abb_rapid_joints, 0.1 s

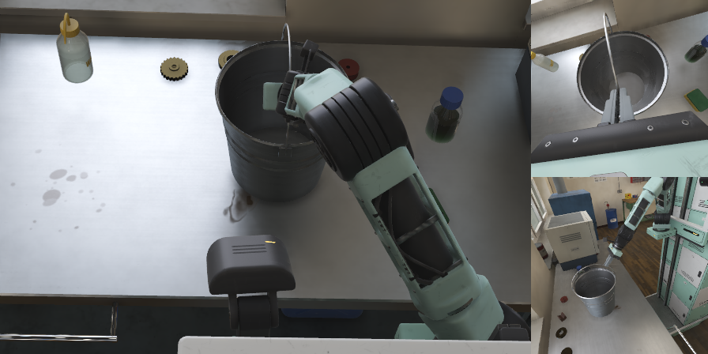R joints -54 38 -31 109 139 -2 75, 779 122 360, 64 2 -77, 1 -100 -2, 4. Torso joints 927. Camera -279 238 1635, 57 -4 -82, -1 -100 5
MoveAbsJ [-53.5,38.1,-31.2,109.2,138.7,-2.2,74.6], vmax, fine, tool0;
g_MoveTo 3.9;
Set_torso [926.5];

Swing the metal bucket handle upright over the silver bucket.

MoveAbsJ [-53.4,38.2,-31.1,109.2,138.7,-2.2,74.6], vmax, fine, tool0;
g_MoveTo 38.9;
